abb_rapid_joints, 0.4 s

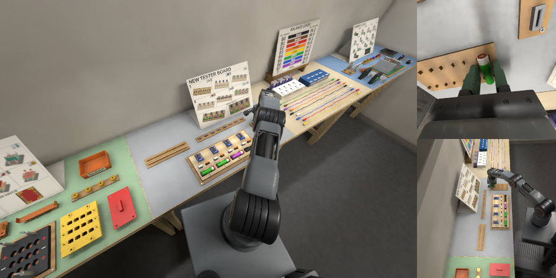R joints 37 75 42 0 63 -135, 564 -375 27, 1 0 -100, 99 15 1, 28. Torso joints 526. Base. Head -19 53. Camera 10 142 746, 57 -20 -80, -32 -95 0
MoveAbsJ [36.7,75.1,42.1,0.3,62.7,-135.4], vmax, fine, tool0;
g_MoveTo 28.3;
Set_torso [526.3];
Set_base [0.0,0.0,0.0];
Set_head [-18.8,52.8];

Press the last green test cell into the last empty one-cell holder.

MoveAbsJ [36.6,75.3,42.0,0.3,62.5,-135.3], vmax, fine, tool0;
g_MoveTo 0.3;
Set_base [-0.2,0.0,0.0];
